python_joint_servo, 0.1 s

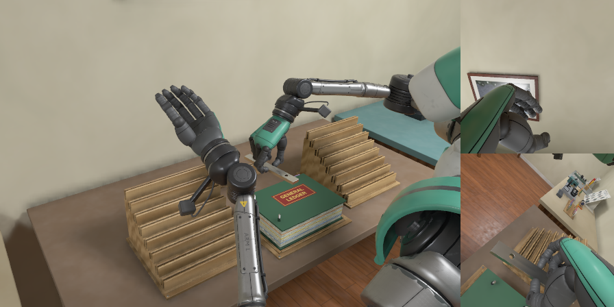R joints 95 45 -81 102 105 -63 -24, 475 -41 214, -1 0 -100, 20 98 0, 9, tips 17 30 107, 18 63 108, 6 44 65, -10 43 57, -22 41 53. L joints 34 55 -19 129 -16 -31 -66, 559 235 469, 65 23 73, -62 71 32, 34, tips 15 -22 125, 21 -71 125, 4 -72 126, -13 -72 121, -28 -74 110. Torso joints 256. Base. Camera 49 722 738, 51 -71 -48, -80 -59 2
right.servo_j([1.651, 0.784, -1.420, 1.784, 1.834, -1.105, -0.411])
right.gripper.move(0.009)
right.move_thumb(0.017, 0.030, 0.107)
right.move_index(0.018, 0.063, 0.108)
right.move_middle(0.006, 0.044, 0.065)
right.move_ring(-0.010, 0.043, 0.057)
right.move_little(-0.022, 0.041, 0.053)
left.servo_j([0.585, 0.966, -0.338, 2.258, -0.283, -0.536, -1.144])
left.gripper.move(0.034)
left.move_thumb(0.015, -0.022, 0.125)
left.move_index(0.021, -0.071, 0.125)
left.move_middle(0.004, -0.072, 0.126)
left.move_ring(-0.013, -0.072, 0.121)
left.move_little(-0.028, -0.074, 0.110)
torso.move(0.256)
base.move(0.000, 0.000, 0.000)

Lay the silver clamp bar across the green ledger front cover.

right.servo_j([1.651, 0.790, -1.418, 1.789, 1.836, -1.105, -0.412])
right.gripper.move(0.000)
right.move_thumb(0.017, 0.033, 0.105)
right.move_index(0.018, 0.058, 0.106)
right.move_middle(0.006, 0.045, 0.065)
right.move_ring(-0.011, 0.042, 0.058)
right.move_little(-0.021, 0.040, 0.053)
left.servo_j([0.589, 0.966, -0.342, 2.263, -0.282, -0.541, -1.147])
left.move_middle(0.004, -0.073, 0.126)
base.move(0.016, 0.034, -0.072)
